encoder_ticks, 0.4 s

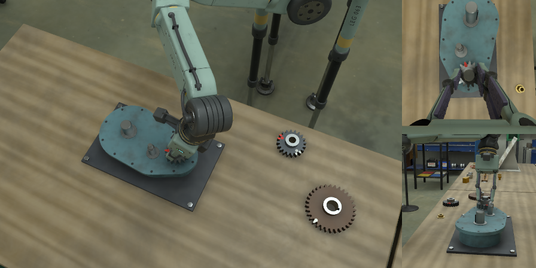R joints 61 111 -86 101 95 -106 -47, 706 -158 109, -3 -39 -92, -100 7 1, 34. Torso joints 599. Camera 1023 90 939, -40 -22 -89, -39 92 -6
2738,3308,1065,3202,3125,845,1511,34,599

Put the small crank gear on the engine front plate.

2737,3305,1057,3204,3122,852,1514,24,599
